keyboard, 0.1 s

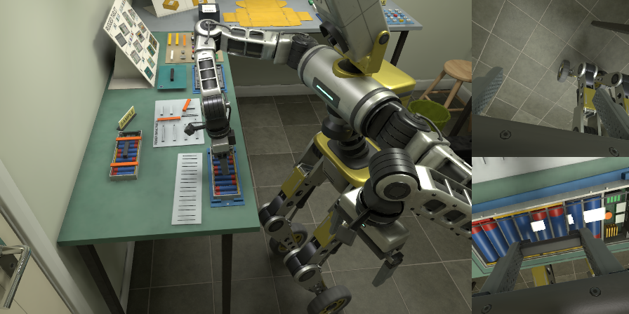R -18 746 778, 14 99 1, -11 0 99, 69. L 238 563 350, 0 100 0, -46 0 89, 110. Base. Camera 1623, 2 68 73, 100 -2 0

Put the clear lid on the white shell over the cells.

R> f2 x10
